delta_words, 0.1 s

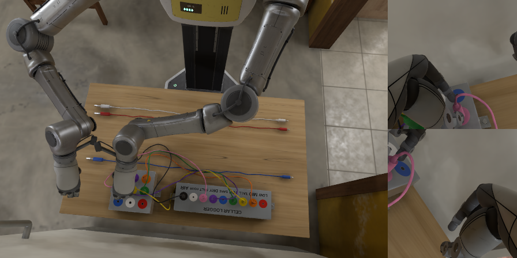R -417 943 99, -28 95 -13, 17 -9 -98, 10, tips 15 32 134, 17 69 135, 7 47 80, -11 43 71. L -269 942 95, -32 95 -3, -8 0 100, 9, tips 16 -33 134, 16 -69 135, 7 -47 79, -11 -43 72. Base. Camera 1045, -1 95 31, 100 1 0

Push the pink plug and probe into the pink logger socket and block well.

R right 3 up 1 away 5 cw 1 tipleft 1t500500500i500500500m500500500r500500499 L right 10 up 29 away 1 tipaway 0 open 1t500501500i500500500m500500501r500500501 B500500500
